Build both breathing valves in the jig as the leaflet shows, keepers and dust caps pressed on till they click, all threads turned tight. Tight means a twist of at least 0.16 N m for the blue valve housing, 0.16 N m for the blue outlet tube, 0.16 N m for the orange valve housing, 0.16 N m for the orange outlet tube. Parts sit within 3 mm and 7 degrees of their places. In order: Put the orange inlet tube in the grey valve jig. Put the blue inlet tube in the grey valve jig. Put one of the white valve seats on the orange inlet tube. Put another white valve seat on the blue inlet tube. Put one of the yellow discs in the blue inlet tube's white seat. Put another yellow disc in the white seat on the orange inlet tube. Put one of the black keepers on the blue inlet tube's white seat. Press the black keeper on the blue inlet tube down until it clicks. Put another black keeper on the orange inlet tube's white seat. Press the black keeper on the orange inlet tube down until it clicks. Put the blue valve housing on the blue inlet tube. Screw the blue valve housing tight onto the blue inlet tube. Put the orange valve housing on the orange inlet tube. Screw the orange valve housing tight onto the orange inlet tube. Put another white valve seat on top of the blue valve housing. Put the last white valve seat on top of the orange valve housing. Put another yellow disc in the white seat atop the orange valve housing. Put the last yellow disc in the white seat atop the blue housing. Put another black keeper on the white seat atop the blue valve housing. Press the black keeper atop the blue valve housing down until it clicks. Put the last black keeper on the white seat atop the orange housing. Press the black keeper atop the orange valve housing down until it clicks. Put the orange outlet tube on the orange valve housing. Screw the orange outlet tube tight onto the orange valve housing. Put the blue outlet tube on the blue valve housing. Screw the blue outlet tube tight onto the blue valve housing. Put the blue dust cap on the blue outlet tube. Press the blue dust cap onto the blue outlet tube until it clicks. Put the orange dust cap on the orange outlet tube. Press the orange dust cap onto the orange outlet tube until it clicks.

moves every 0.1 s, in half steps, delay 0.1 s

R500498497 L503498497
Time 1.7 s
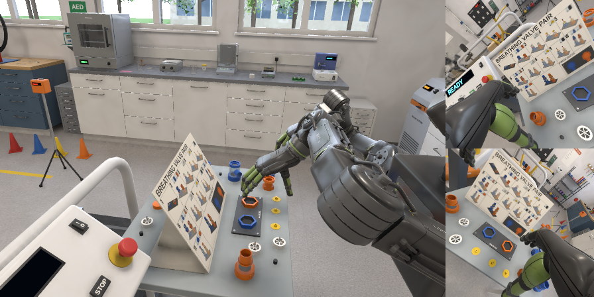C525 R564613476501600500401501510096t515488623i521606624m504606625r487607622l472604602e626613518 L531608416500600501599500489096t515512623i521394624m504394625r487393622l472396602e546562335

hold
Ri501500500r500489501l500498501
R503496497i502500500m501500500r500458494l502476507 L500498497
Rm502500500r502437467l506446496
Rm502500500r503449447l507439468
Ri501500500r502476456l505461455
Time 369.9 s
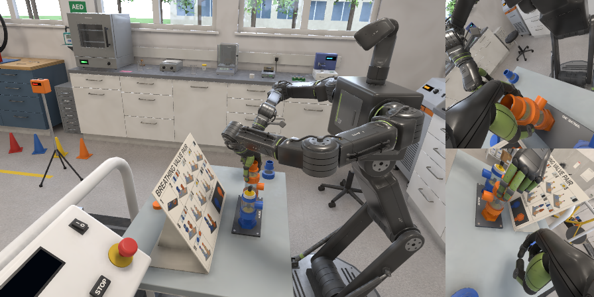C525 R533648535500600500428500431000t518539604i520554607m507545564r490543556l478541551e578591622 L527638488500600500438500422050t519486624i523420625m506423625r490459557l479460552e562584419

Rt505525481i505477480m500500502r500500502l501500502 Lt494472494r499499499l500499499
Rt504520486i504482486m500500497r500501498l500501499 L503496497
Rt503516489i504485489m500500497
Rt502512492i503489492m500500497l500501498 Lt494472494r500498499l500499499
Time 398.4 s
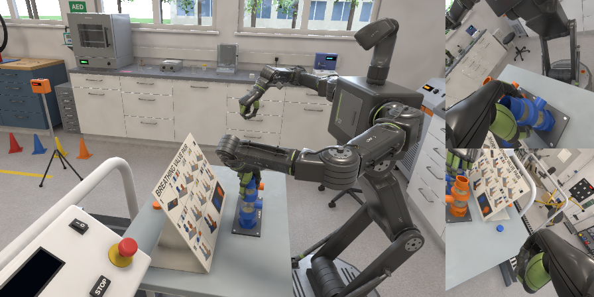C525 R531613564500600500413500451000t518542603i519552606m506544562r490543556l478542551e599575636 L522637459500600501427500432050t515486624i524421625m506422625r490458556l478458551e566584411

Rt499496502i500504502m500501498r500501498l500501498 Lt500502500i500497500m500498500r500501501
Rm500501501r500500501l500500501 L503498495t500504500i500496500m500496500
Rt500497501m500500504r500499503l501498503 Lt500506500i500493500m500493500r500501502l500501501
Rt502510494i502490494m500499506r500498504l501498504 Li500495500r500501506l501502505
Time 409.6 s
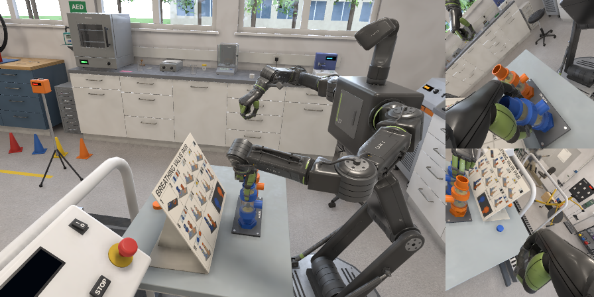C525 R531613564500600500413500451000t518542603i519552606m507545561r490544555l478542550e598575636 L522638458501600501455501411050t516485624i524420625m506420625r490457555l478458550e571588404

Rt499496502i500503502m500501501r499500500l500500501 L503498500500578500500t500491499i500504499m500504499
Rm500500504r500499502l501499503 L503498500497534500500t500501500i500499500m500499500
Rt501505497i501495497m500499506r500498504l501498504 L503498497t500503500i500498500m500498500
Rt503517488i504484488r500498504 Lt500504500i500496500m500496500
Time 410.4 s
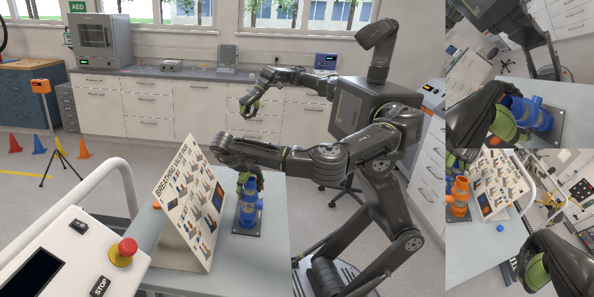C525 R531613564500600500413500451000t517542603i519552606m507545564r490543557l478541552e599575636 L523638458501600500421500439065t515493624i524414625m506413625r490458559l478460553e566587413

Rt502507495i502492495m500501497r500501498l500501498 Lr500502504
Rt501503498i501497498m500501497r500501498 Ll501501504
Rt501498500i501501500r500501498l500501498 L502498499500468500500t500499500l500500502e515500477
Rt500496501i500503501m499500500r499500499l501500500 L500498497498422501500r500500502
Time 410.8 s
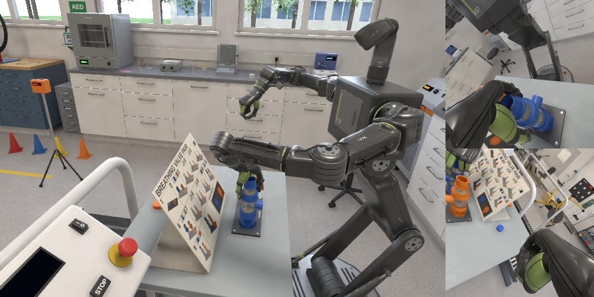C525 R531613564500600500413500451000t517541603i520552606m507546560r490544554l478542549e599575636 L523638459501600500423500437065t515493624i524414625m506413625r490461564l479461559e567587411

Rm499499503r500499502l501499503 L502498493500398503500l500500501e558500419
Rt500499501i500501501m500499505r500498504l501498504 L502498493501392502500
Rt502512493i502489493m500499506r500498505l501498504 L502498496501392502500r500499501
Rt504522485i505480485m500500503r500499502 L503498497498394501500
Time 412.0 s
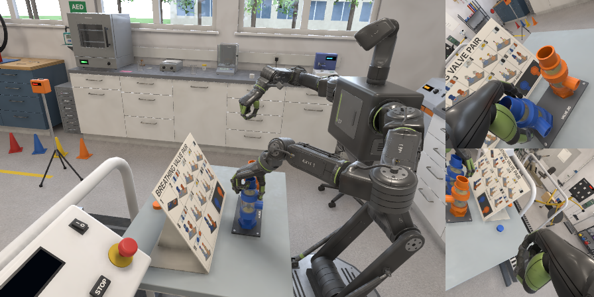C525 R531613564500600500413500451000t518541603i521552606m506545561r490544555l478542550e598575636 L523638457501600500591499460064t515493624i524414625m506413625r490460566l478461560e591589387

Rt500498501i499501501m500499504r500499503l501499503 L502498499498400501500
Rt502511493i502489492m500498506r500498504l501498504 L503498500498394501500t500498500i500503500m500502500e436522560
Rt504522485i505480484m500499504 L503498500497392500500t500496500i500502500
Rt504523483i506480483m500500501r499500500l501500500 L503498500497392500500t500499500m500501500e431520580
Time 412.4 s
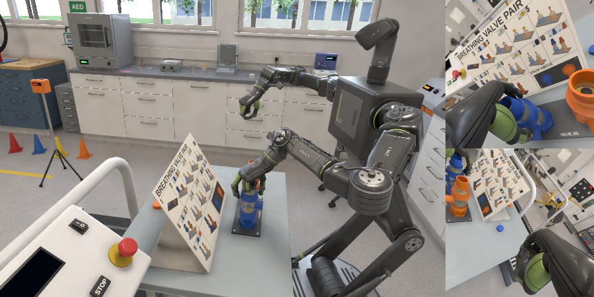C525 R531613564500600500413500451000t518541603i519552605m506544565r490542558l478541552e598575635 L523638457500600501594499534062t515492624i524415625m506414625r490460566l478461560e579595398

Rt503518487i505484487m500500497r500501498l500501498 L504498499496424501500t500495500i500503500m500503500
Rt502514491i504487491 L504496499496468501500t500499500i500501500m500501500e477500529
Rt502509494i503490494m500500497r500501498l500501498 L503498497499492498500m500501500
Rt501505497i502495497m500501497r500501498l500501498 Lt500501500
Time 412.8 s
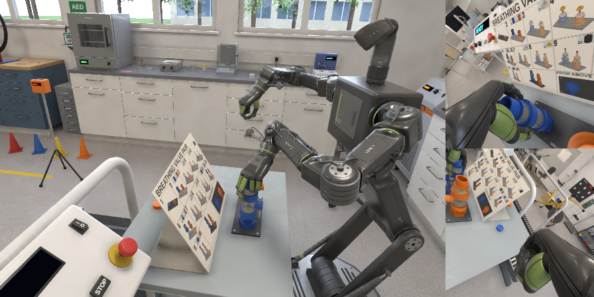C525 R531613565500600500413500451000t518542603i519552606m507544563r490543556l478542551e598575636 L523638458500600500570500571057t515489624i524417625m506416625r490460566l478461560e573596406

Rt500500499i501499499r500501498 Lt500498500i500502500m500502500
Rt499496501i500503501m500501498r500501498l500501498 Lt500495500i500505500m500505500
Rt499496501i499503502m500500502r500500501l501499501 L502500499i500505500e497488497
Rt500498501i500501501m500499505r500499503l501498503 Lt500501500i500501500m500505500e497486497
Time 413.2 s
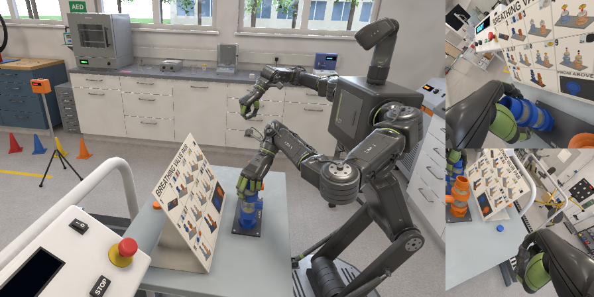C525 R531613564500600500413500451000t518540604i520554606m507545560r490544554l477543549e598575636 L523638457501600500570500572054t515488625i524419625m506419625r490460566l478461560e573595406

Rt502511493i502489493m500499506r500498505l501498505 Lt500496500i500502500m500502500
Rt504522485i504480484r500499503l501499503 Lt501487499i499505500m500505499r500500498l501500498
Rt504523483i505480483m500501500r500500499l501500500 Lt501478497i499509499m500507498r500500497
Rt503518487i504484487m500500497l500501498 Lt501478497i499510499m500509498l501500497
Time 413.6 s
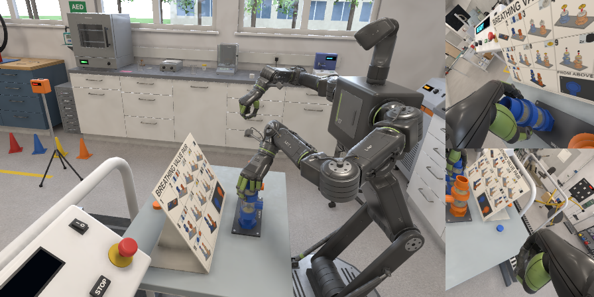C525 R531613564500600500413500451000t518541603i519552605m507544566r490542559l478541553e599575636 L523638457500600500570500572052t515487625i524420626m506421625r490460565l479461559e572594405

Rt503514490i504487490m500500497 L503498497500502500500t501478496i499511498m500511497r500500497l501500497e499488496
Rt502509493i503491493m500500497r500501498l500501498 L502500496500532500500r500500497e516480472
Rt501505497i502495497m500501497r500501498l500501498 L500500497502576499500r500500497l501500498
Rt500500499i501499499r500501498 L502500496502602499500m500510498r500500497l500500498
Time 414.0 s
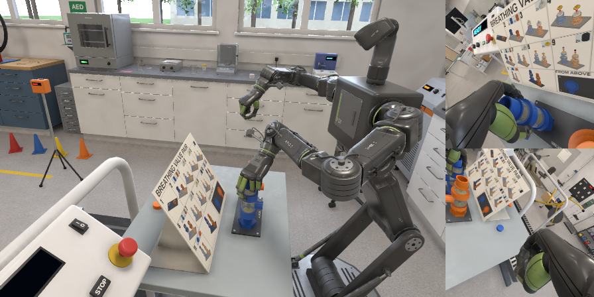C525 R531613565500600500413500451000t518542603i519552606m507544562r490543556l478542551e598575636 L523638458501600500581500558050t515486624i524421625m506421625r490460561l479461556e576591399

Rt499496502i500503502m500501498r500501498l500501498 L502500496503610500500
Rm500500502r500500501l500500501 L500500497503604500500r500499497l500500498
Rt500498501m500499505r500499503l501499503 L500500500503596500500
Rt502512493i502489493m500499506r500498505l501498505 L500500500502592499500
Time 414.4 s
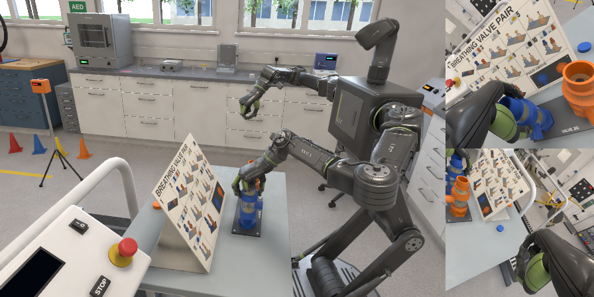C525 R531613564500600500413500451000t517538605i520554607m507545561r490544555l478543550e598575636 L523638457501600499599499484050t516486624i524421625m506421625r491460558l479461553e589587387

Rt504522484i505480484r500499503l501499503 L499500498502586499500r499499499l500499499
Rt504523482i506479482m499500500r499500500l501500500 L499498498503580500500
Rt504519486i505483486m500500497r500501497l500501498 L499498498503578500500
Rt503515490i504486490 L500498500503578500500r500499499l500499499
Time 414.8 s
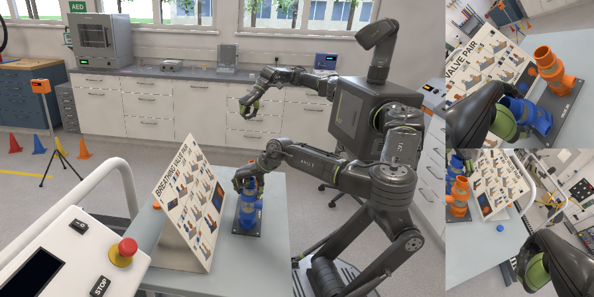C525 R531613564500600500413500451000t518542603i519552606m506544565r490542558l479541553e598575635 L522638457501600499571499429050t516486624i524421625m506421625r490459557l479460552e591585386

Rt502510493i503490493m500500497r500501498l500501498 L501500502502578499500
Rt501506496i502494496m500501497r499501498l500501498 L501500502500586500500
Rt500501498i501499498r499501498 L501498502500598500500
Rt500496501i500503501m500501497r500501498l500501498 L501498502502604499500e436508560
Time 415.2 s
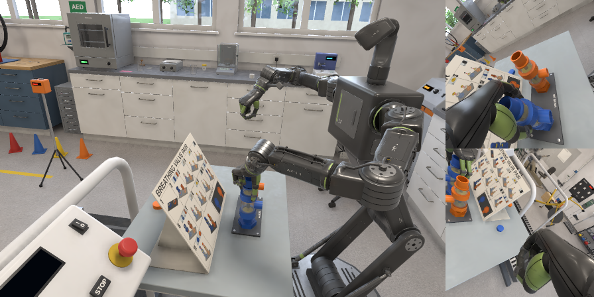C525 R531613564500600500413500451000t518541604i522551606m506545561r490544555l478543550e598575635 L522638458501600499516499401050t516486624i524421625m506421625r490458556l478459551e583588393

Rt499496501i497504502m500500501r500500501l500499501 L503500500502606499500
Rm500499504r500499503l501498503 L503498500500610500500e429490581
Rt501510494i501490494m500499506r500498504l501498504 L504498502500610500500t499480496i499510499r500499500l500499500
Rt503521486i504481485 L503498500500582500500t499490499i500505500m500505499e454486566
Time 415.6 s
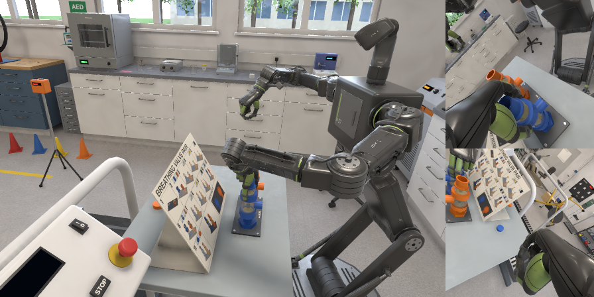C525 R531613564500600500413500451000t517538604i520555607m506545562r490543556l478541551e599575636 L523638458501600500440501420050t516486624i524421625m506421625r490458556l478459551e568587409

Rt505524482i506479481m500500501r500500501l501500500 L503498500500538500500t500501500i500499500m500499500r500501500l500501500
Rt504519487i505483487m500500497r500501498l500501498 Lt500502500i500498500m500498500r500501500l500501500
Rt503514490i504487490 Lt500504500i500496500m500496500
Rt502510493i503490493r500501498l500501498 L502498496t500506500i500494500m500494500r500501502l501500501
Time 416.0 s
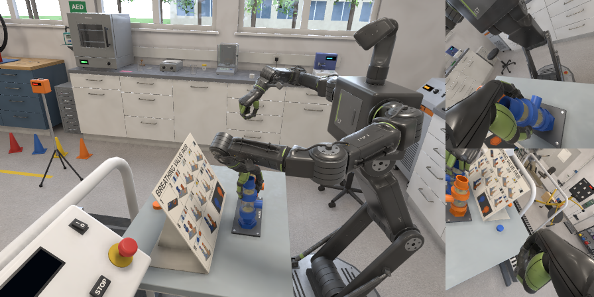C525 R531613565500600500413500451000t518542603i519552606m506544563r490543557l478542551e599575636 L523638459501600501421501439055t516488624i524419625m506419625r490458556l478459551e566586412

Rt501506496i502494496m500501497r500501498l500501498 Lr500501503l501501504
Rt500501499i501499499r500501498 Lt500502500i500498500r500501507l501501503
Rt500496502i500503502r500501498l500501498 Lt499500500l500501505
Ri497504502m500500502r499500500l500499501 Lr500500504
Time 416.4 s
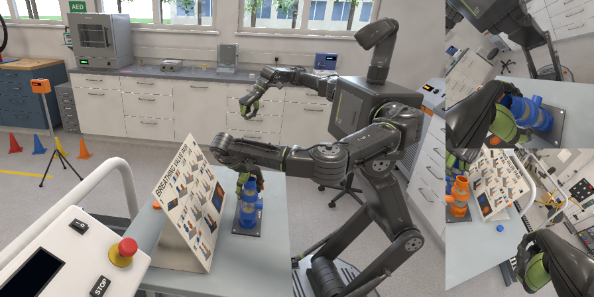C525 R531613564500600500413500451000t518541603i522552605m507545560r490544555l478543549e599575636 L522638458501600500421501439065t516493624i524414625m506414625r490460561l478460555e566586412

Rt500497501m500499505r500499503l501498503 Lr500500503l500500504
Rt501510494i501490494m500499506r500498505l501498505 L503498497498476501500
Rt503521485i504480485r500499503l501499503 L503498497498440501500r500500502
Rt504524482i506479482m500500501r500500501l501500501 L502498496500418500500e545504438
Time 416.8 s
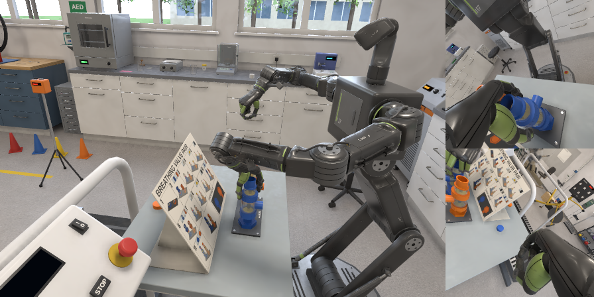C525 R531613565500600500413500451000t518541603i519552605m507544565r490542558l478541553e599575636 L522638458500600499429500429064t515493624i524414625m506414625r490460565l478461559e569587408

Rt504519487i505483487m500500497r500501497l500501498 L502498496500412500500
Rt503514490i504487490 L502498496500410500500
Rt502510493i503490493l500501498 L502498499501410502500t500499500i500502500m500501500
Rt501505496i502494496m500501497r500501498l500501498 L502498499500410503500t500497500e557490446
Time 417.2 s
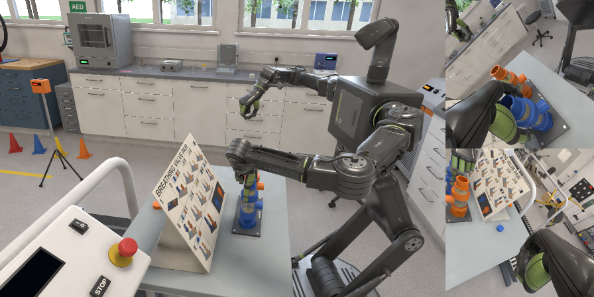C525 R531613564500600500413500451000t518542604i519552606m507544563r490543556l478542551e599575636 L522638458501600499488499401064t515493624i524414625m506414625r490460566l478460559e581587394

Rt500501499i501499499r500501498 L503498497498412501500t501490500i499505500m500505500r500500498l501500499
Rt500496501i500503501m500501497r500501498l500501498 L502498499501434502500t500496500i500503500m500502500r499500500l501500500
Rt499496501m500500501r499500500l500500501 L501496502503470500500t500489499i499506500m500506499r500500498l500500499
Rm500499504r500499503l501499503 Lt500503500i500499500m501500500r500500501l500501501
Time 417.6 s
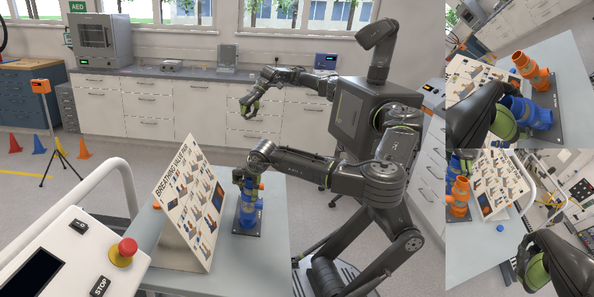C525 R531613564500600500413500451000t518540604i521553606m507545560r490544554l478543549e598575636 L522638458500600500541500409055t515487624i524418625m506417625r490460565l479460559e588585387

Rt501510494i501490494m500499506r500498505l501498504 Lt500504500
Rt504521486i504481486 L502498499t500506500i500498500
Rt504524482i505479482m500500501r500499500l500500501 Lt500503500i500499500m500499500
Rt504519486i505483487m500500497r500501497l500501498 Lt501500500
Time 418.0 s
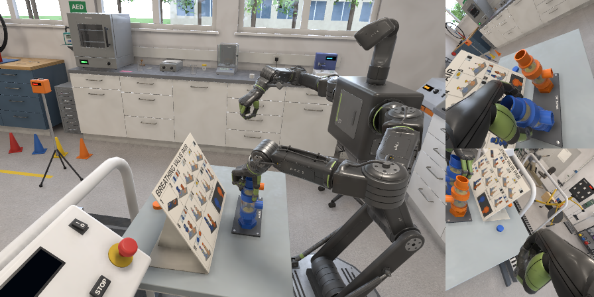C525 R531613564500600500413500451000t517541603i520551605m507544565r490542559l478541553e598575636 L522638458501600500542500409059t515491624i524417625m507417625r490460566l479461560e588585387

Rt503515490i504487490 Lt500494500i500505500m500505500
Rt502510493i503490493
Rt501506496i502494496m500501497r500501498l500501498 L503500500498500501500t500495500i500505500
Rt501501499i502499499r499501498 Lt500501500i500499500m500505500
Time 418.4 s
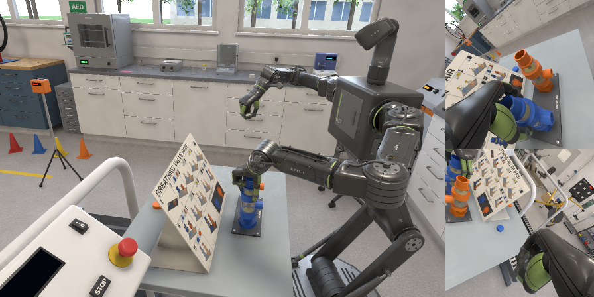C525 R531613564500600500413500451000t517542603i519552606m507544562r490543556l478542551e598575636 L522638457501600500542500409053t515488624i524420625m507421625r490460566l479461560e588585387

Rt500496501i500503502m500501497r499501498l500501498 L503498500500508500500t500494500i500503500m499502500
Ri497504502m500500501r499500500l500500501 L503500500500536500500t501483498i499508499m499506498r500500498l500499498
Rm500499504r500499503l501498503 L502500499500562500500t502472495i499513498m499511497r500500497l501500497e467508527
Rt501510494i501490493m500499506r500498505l501498504 L501500502502576499500t502472494i499514498m500512497l501499497
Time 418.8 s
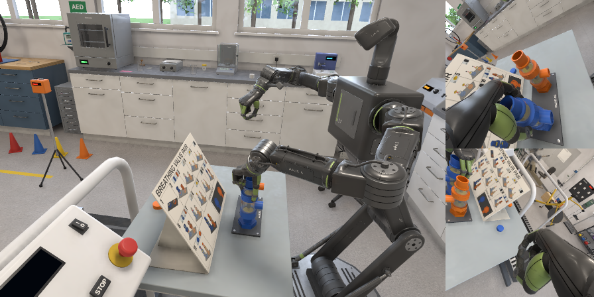C525 R531613564500600500413500451000t518538604i520554607m507545560r489543554l477543550e598575636 L522638458500600499525499403050t515486624i523421625m506422625r490460565l479461559e585586390

Rt503521486i504481485 L501498502502578499500t502472494i499515498m500513497r500500497l501499497
Rt504524482i506479482m500500501r500500501l501500501 L504498502500578500500t501472494r500500497
Rt504519487i505483487m500500497r500501497l500501498 L504498502500574500500i499516498m500513497l500500498e452496552
Rt503514490i504487490r500501497 L501498502500558500500t499472494r500500497l500500498
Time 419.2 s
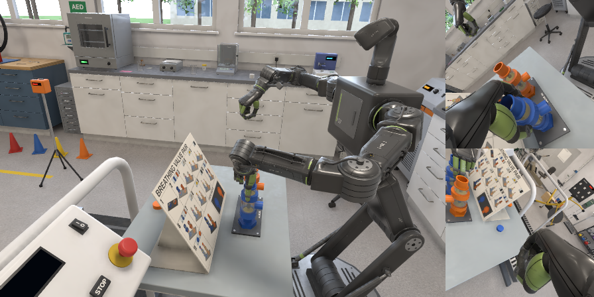C525 R531613564500600500413500451000t518542603i519552605m507544565r490542558l478541553e599575636 L522638458500600500468500405049t517486624i523421625m505423625r490460561l479460555e574587401

Rt502510493i503490493 L501498502500544500500
Rt501505496i502494496m500501497r500501498l500501498 L503498500500536500500t496472494m501512497r500499497l500499498
Rt500501499i501499499r500501498 L503498500500532500500
Rt500496501i500503502r500501498l500501498 L503498497500520500500t493472493l500499498
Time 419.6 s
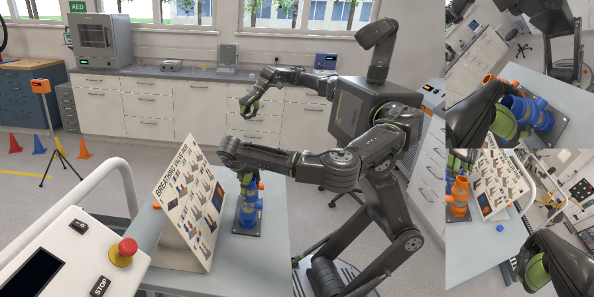C525 R531613564500600500413500451000t518542603i522552605m507545561r490543555l478542550e599575636 L522638459500600500440500420048t521486624i523421626m505425625r490460558l479459553e569587407

Rt499496501m500500502r500500501l501499501 Lt490472493r499499499
Rm500499505r500499503l501498503 Lt487471493m501510497l500499499
Rt501510494i501490493m500499506r500498505l501498504
Rt504521486i504481484r500499503l501499503 Lt493480496i500511498m501507498
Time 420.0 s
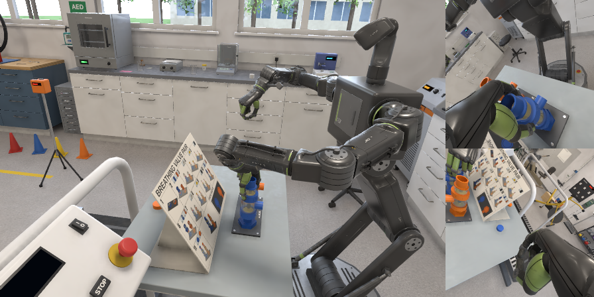C525 R531613565500600500413500451000t517538604i520554607m507544563r490543556l478541551e599575636 L522638459500600500436500423048t522485624i523420626m505425625r490459557l478458551e569587408

Rt505524482i506479481m500500501r500500501l501500501 Lt497494500i500503500m500502500
Rt504519487i505484487m500500497r500501497l500501498 Lt501501500i500499500m500499500l500501500
Rt503515490i504487490 Lt500503500i500497500m500497500
Rt502510493i503490493 L503498497t500505500i500495500m500493500r500500501l500501501
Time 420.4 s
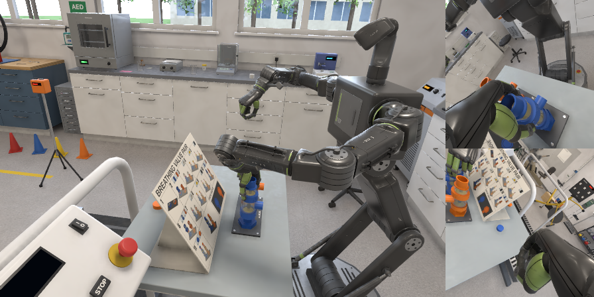C525 R531613565500600500413500451000t517542603i519552605m507544564r490543557l478541552e599575636 L522638459500600500436500423051t523487625i522419626m505424625r490458557l478459551e569587408

Rt501506496i502494496m500501497r500501498l500501498 Lt495505500i501493500m501491500r500501504l501501504
Rt501501499i501499499r500501498 Lt494503500i501497500l501501503
Rt500496502i500503502m500501497r500501498l500501498 Lt494501500i501501500m501497500r501502504l501502503
Ri497504502m500500501r500500501l500500501 Lr500500505l501501504
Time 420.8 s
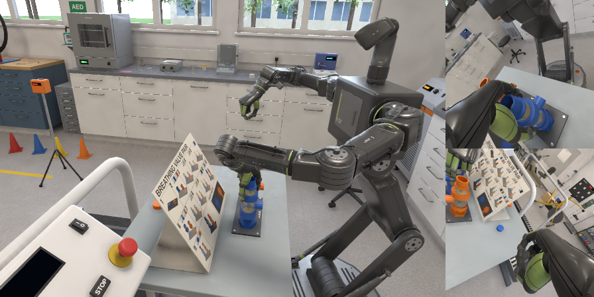C525 R531613564500600500413500451000t518541603i522552605m507545561r490543554l478542549e599575636 L522638458500600500435500424063t518492625i523413626m506415625r490459560l478460554e569587408

Rt500497501m500499504r500499503l501499503 Lt498499500r500500504
Rt501510494i501490494m500499506r500498505l501498504 Lr500499503
Rt503521485i504480485r500499503 Lr500500502l500500502
Rt504524482i506479482m500500501r499500500l501500501 Lt499500500
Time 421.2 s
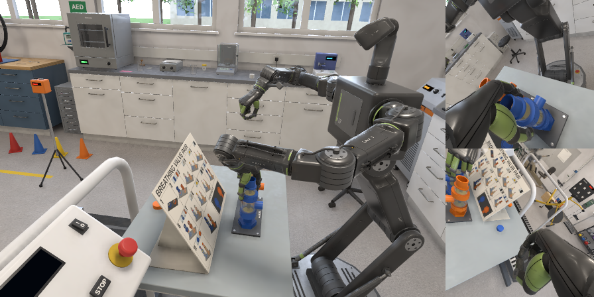C525 R531613564500600500413500451000t518541603i519552605m507544565r490542558l478541552e599575636 L522638458500600500435500424062t516491625i523415626m506415625r490460565l479461558e569587408

Rt504519487i505483487m500500497r500501497l500501498 L502494499
Rt503515490i504487490 L502476499
Rt502510493i503490493 L503456500
Rt501506496i502494496m500501497r500501498l500501498 L504436499
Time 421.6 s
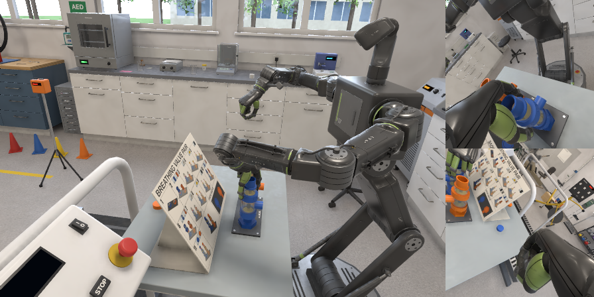C525 R531613564500600500413500451000t518542604i519552606m507544563r490543556l478542551e599575636 L522635459500600500435500424062t515491625i523415626m506415625r490460566l479461559e569585408

Rt500501499i501499499r499501498 L503428497e494462499
Rt500496501i500503501r499501498l500501498 L502440499
Rt499496501i497504502m500500502r500500501l500499501 L502460499
Rm500500504r500499503l501498503 L502480499
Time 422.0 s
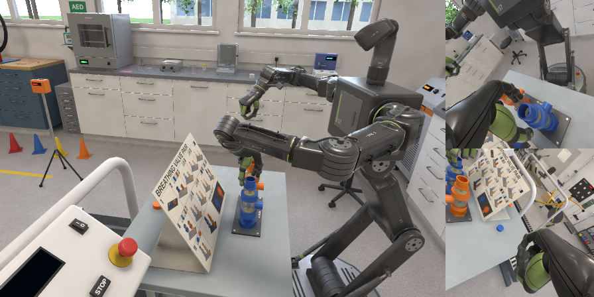C525 R531613564500600500413500451000t518540604i521553606m507545560r490544554l478543549e599576636 L522622459500600500435500424062t515491625i523415626m506415625r490460566l479461559e568579407

Rt501510494i501490494m499499506r500498505l501498504
Rt504521486i505480485r500499503
Rt505524482i506479481m500500501r500500501l501500501 L504498499
Rt504519487i505483487m500500497r500501497l500501498
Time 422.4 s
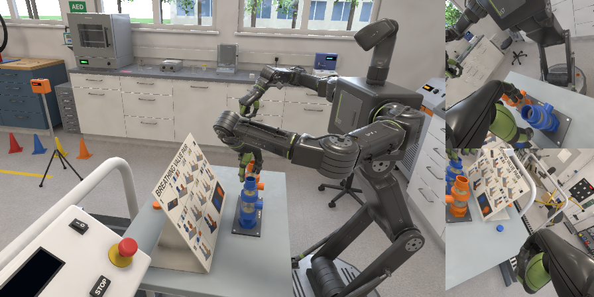C525 R531613564500600500413500451000t517541603i519552605m506544566r490542559l478541553e598576636 L522621458500600500435500424062t515491625i523415626m506415625r490460566l479461559e568578407

Rt503515490i504487490 L502492499
Rt502510493i503490493m500500497 L502470499
Rt501506496i502494496m500501497r500501498l500501498 L502446499
Rt500501499i501499499r500501498 L502430499
